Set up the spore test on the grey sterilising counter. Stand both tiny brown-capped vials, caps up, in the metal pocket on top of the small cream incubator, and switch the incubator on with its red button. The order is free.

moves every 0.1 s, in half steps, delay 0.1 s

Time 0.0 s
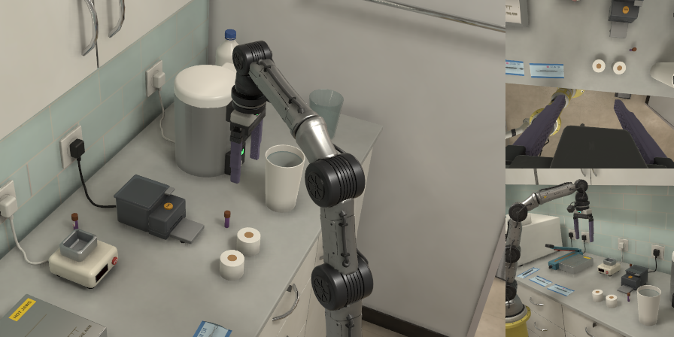C536 R507722555500600500542500591080e542681494

hold
R498510507501502502500
R498526520501506502491
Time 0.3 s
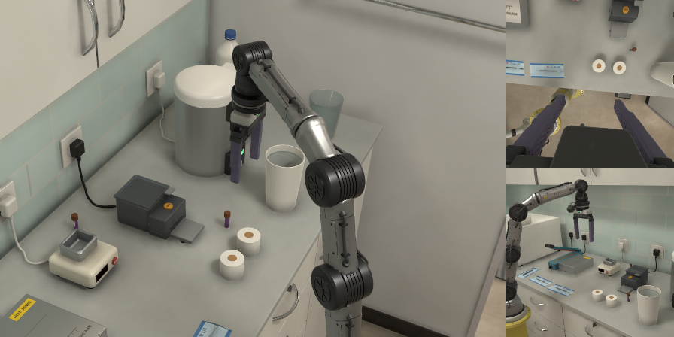C536 R507722555500600500542500591080e542681494

R497544535501512504500
R493562547504518507492
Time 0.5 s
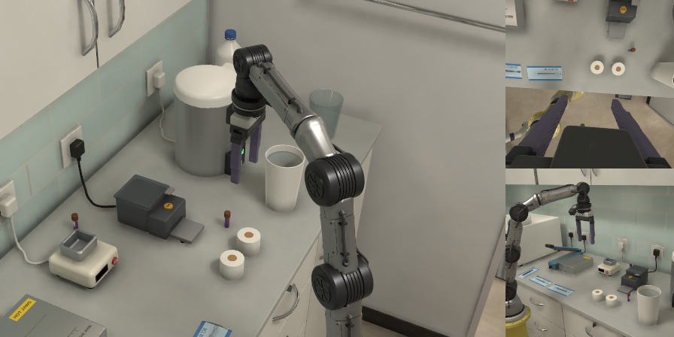C536 R506726558499600500545500589071e542681495

R491574556508522510500
R493576559508526512491
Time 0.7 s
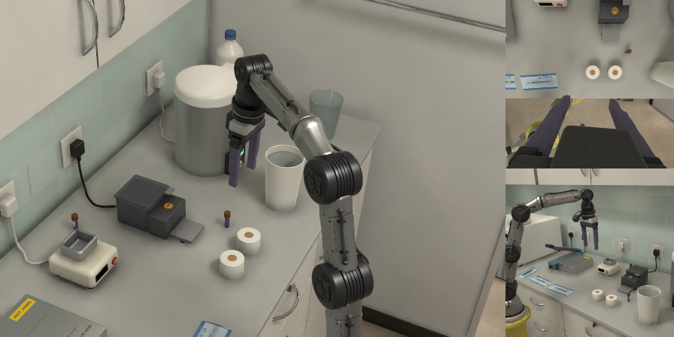C536 R506731562497600501550500587063e541682497

R492574558508530512500
R492574558510530509492
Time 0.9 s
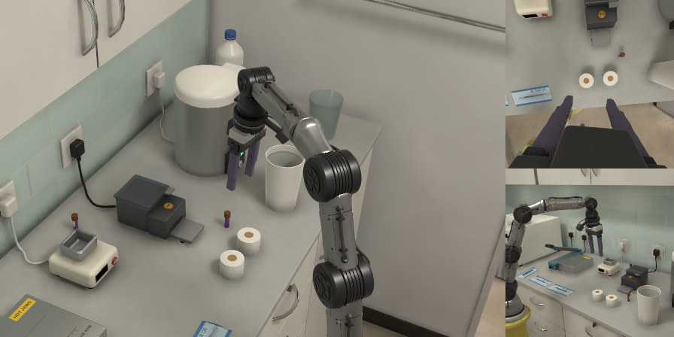C536 R505742570492599506561500580054e541682500

R491574556510530509500
R491574556512530511492
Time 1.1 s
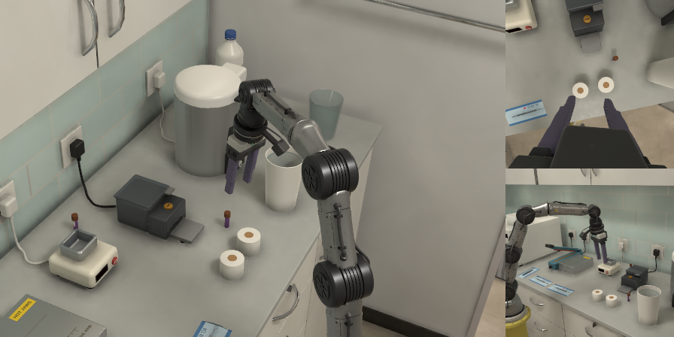C536 R504751576489599510569500572046e541684503

R492572558512530511500
R492572558511530509492
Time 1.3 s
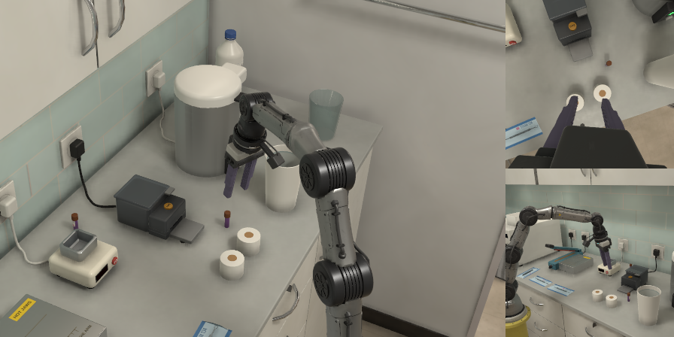C536 R503757581487598514576500566038e540685506

R492576558513528506500
R493576559513526506497
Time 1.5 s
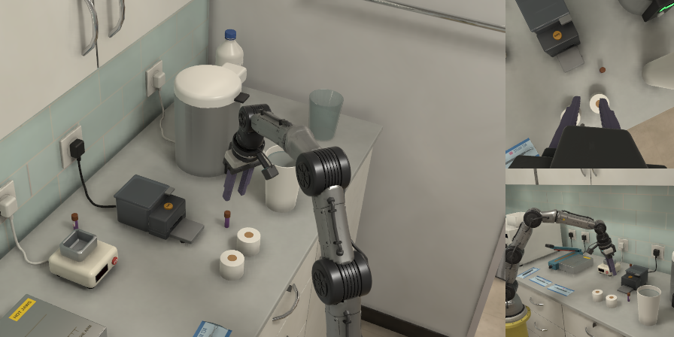C536 R502767589486597521584500554030e539688509

R494572557510522505500
R494564551510518505500
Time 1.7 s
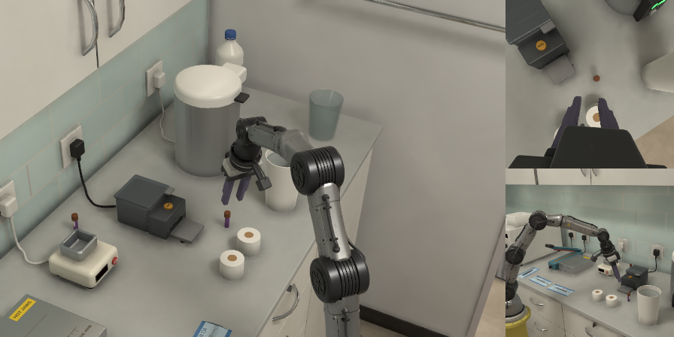C536 R501776596486595527589500546027e537691514

R496552539508514504500
R497534528
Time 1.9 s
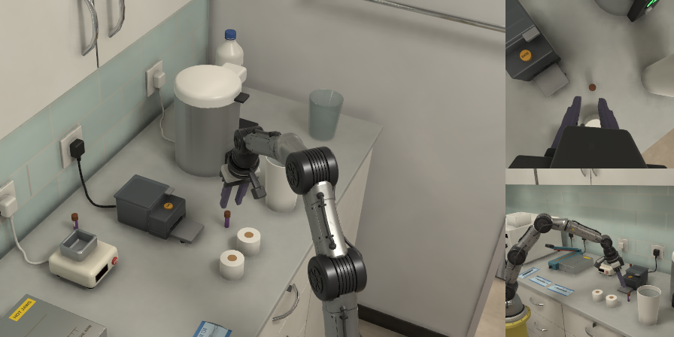C536 R501781600486594530591500541027e535694519

R497518516
R499508504
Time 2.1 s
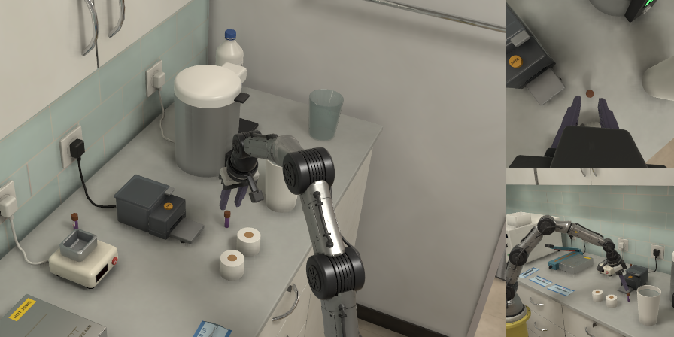C536 R500786604487594531592500538027e534697522

hold
hold
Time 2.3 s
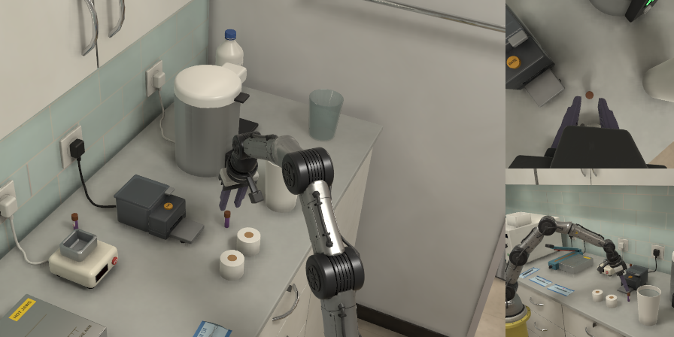C536 R500786604487594532592500538027e534697522

R500502500
R497512503
R496526508
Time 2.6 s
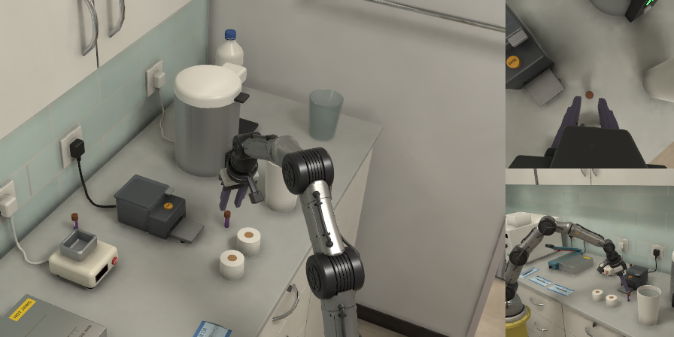C536 R500786604487594532592500538027e534697522

R495532510
R495532510
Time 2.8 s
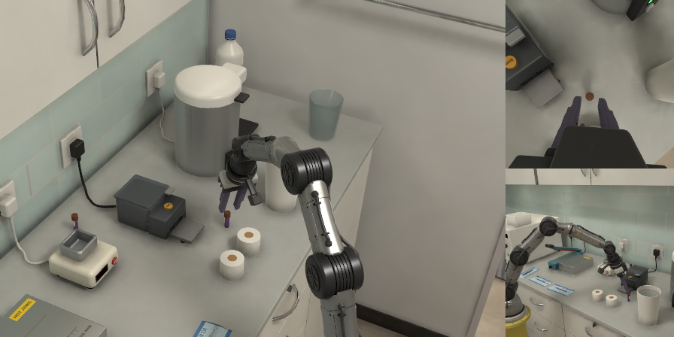C536 R500788604487594532592500538027e533699524

R496526508
R497518505
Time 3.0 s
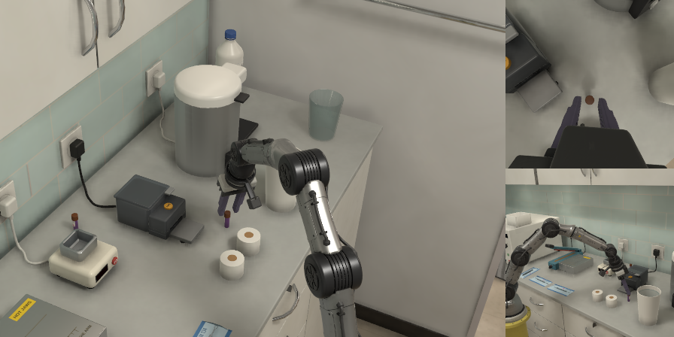C536 R499793606487594532592500538027e532700526

R499508503
hold
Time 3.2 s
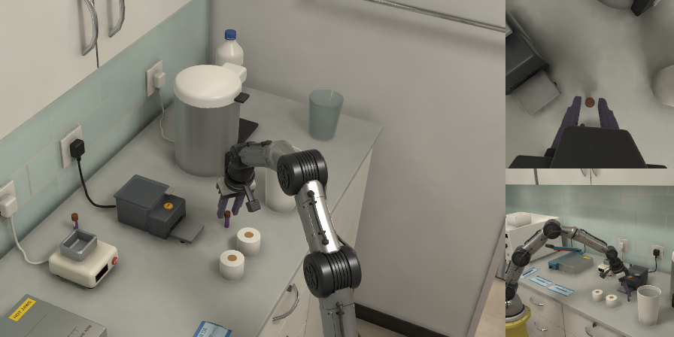C536 R499795606487594532592500538027e532702527

R500502500
R500500500500500500485
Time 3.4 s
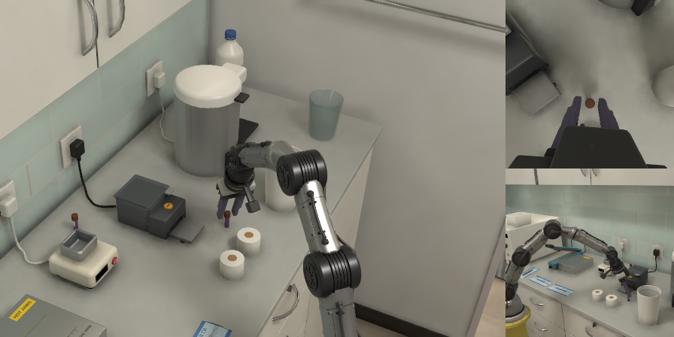C536 R499795606487594532592500538027e532702527

R500500500
hold
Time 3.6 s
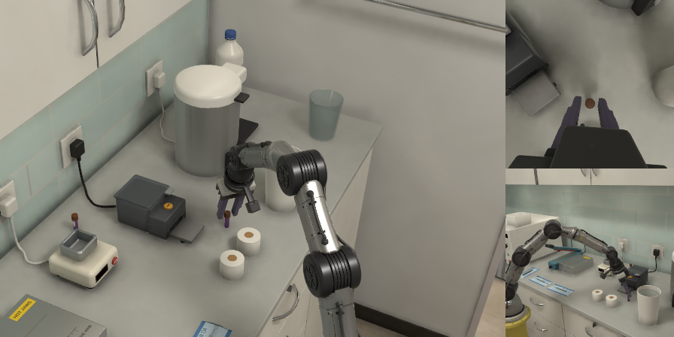C536 R499795606487594532592500538026e532702527

hold
hold
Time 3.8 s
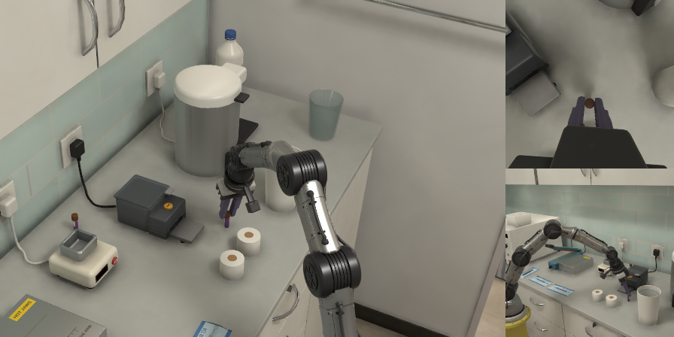C536 R499795606487594532592500538015e532702527

hold
R500478500
R500452500
R497426499500498500500
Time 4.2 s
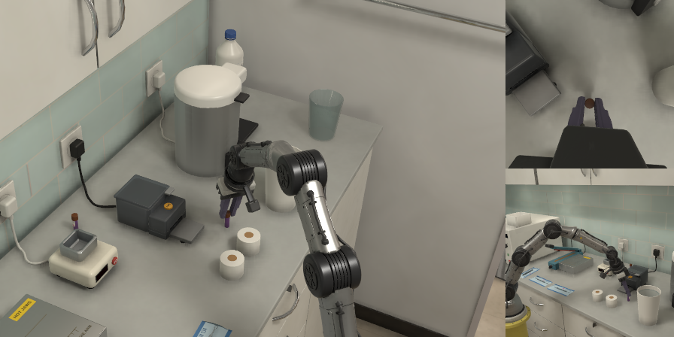C536 R499794606487594532592500538015e532701527

R490410495500494500500
R468412486500490500500
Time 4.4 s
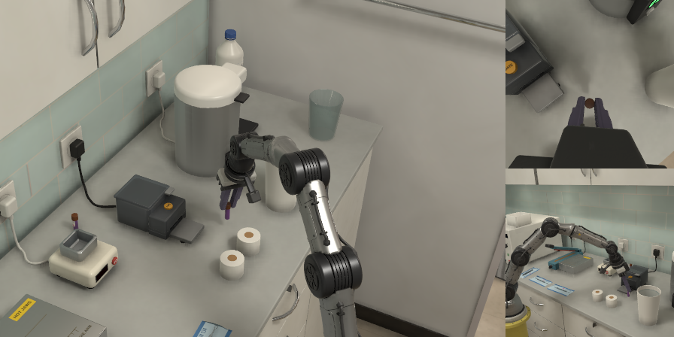C536 R499788606487594532592500539015e533699524

R446426476500488500500
R425452466500488500500
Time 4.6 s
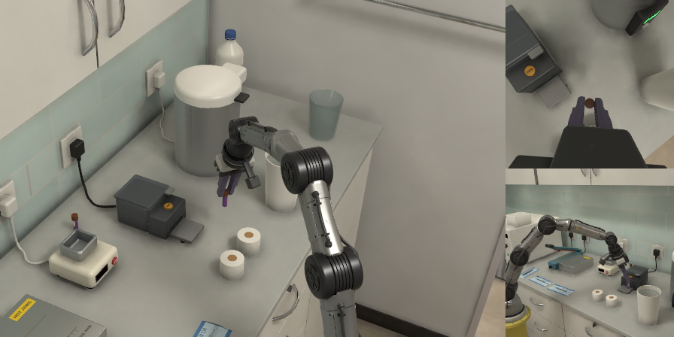C536 R497778606486594531591500541015e533696521

R413476460500488500500
R406492458500488500500
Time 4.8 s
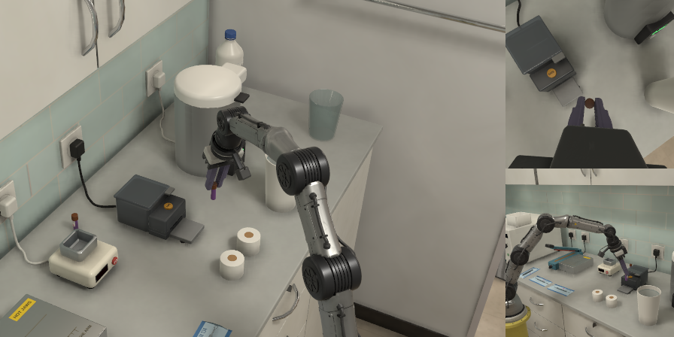C536 R488770601484594531589500547015e530695519

R405498456500486500500
R405498456500484500500
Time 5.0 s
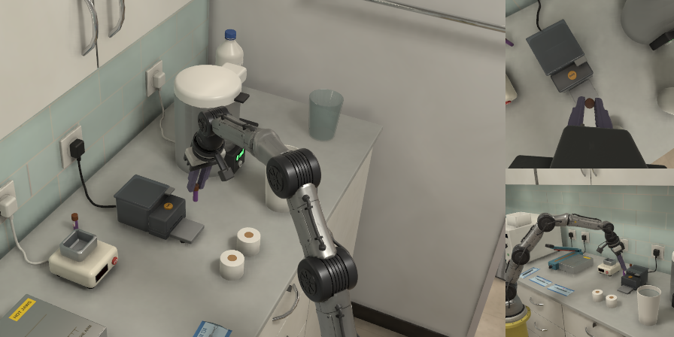C536 R480769598483594530587500550015e526695517

R405498456498486501500
R406498458498486501500
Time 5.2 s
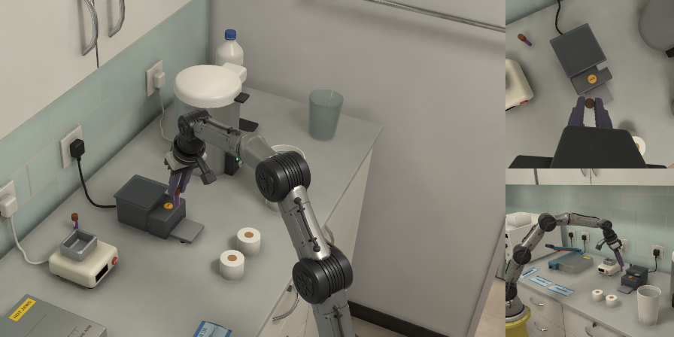C536 R466768592481594529583499556015e521697516

R406498458500486500500
R405500456501486502500
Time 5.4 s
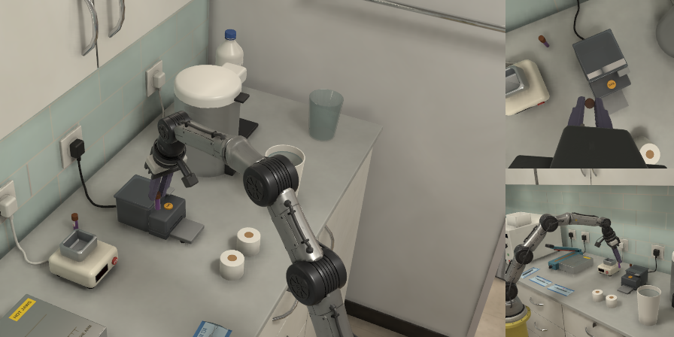C536 R456768587480594527580500560015e516699515

R405504456501486502500
R406504458500488500500
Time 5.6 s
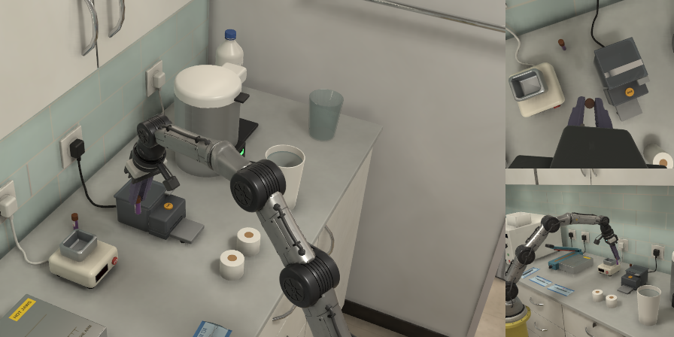C536 R445768582478594526577500564015e511701514

R407506457500490500500
R414508459499490503500
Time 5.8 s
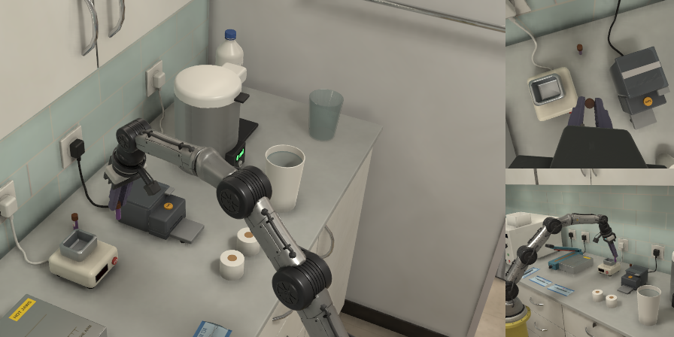C536 R435768577477594525574499568015e504706514

R423508465499492503500
R442508473500496500500
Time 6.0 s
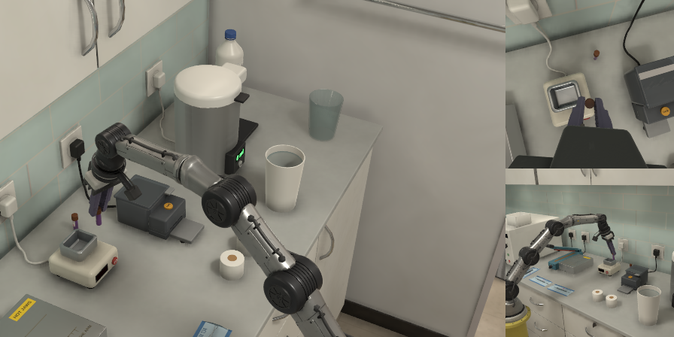C536 R425769572476594524571500570015e498710513

R463506483
R480502492
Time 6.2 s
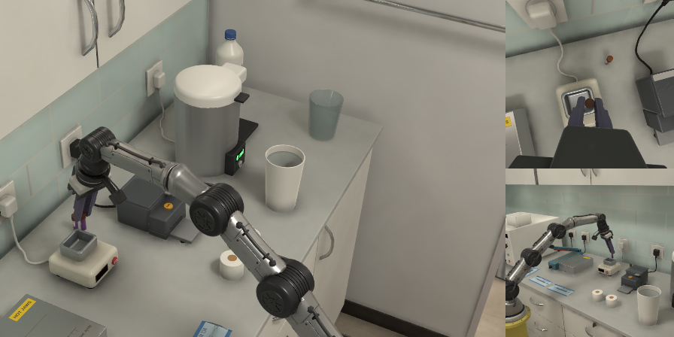C536 R419770570476594524570500572015e493715513

hold
hold
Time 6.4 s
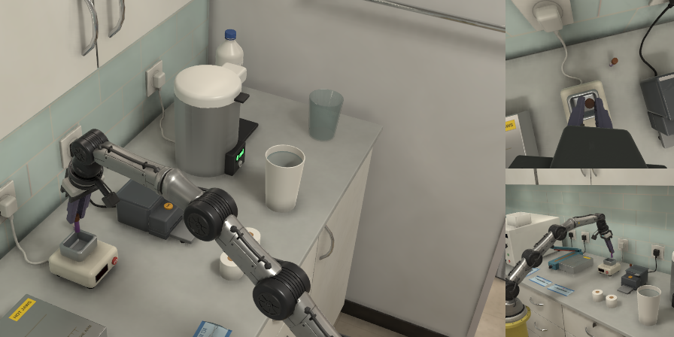C536 R416771568476594524570500572015e491717513

hold
R501516502
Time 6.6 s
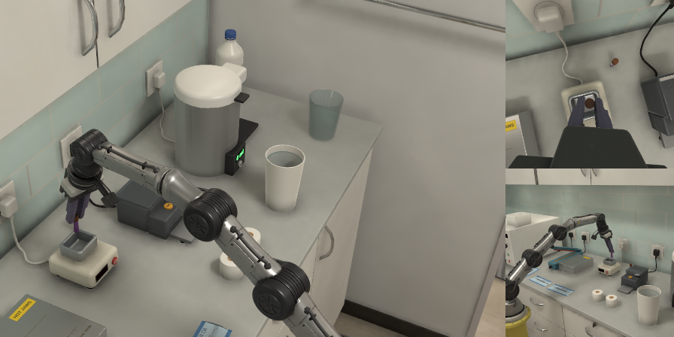C536 R415771568476594524570500572015e491717513

R502532499
R502538499
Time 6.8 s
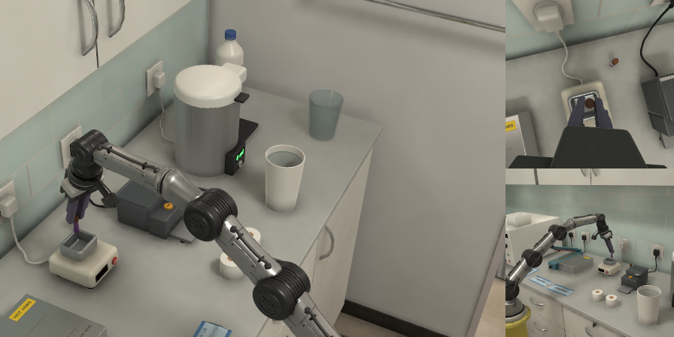C536 R415771568476594524570500572015e491717513

R502534499
R502530499
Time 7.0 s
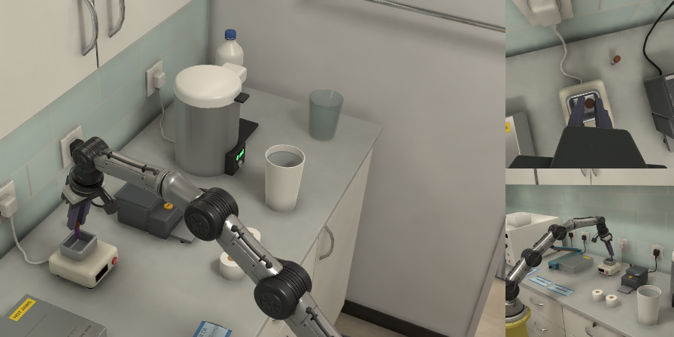C536 R416776568476594524570500572015e492717513

R500520500
R500510500
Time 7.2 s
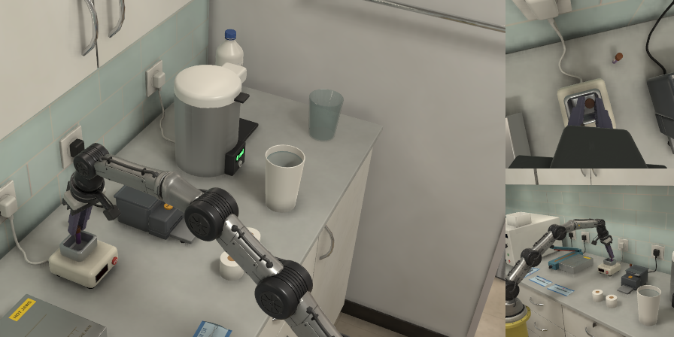C536 R416780568476594524570500572015e492717513

hold
hold
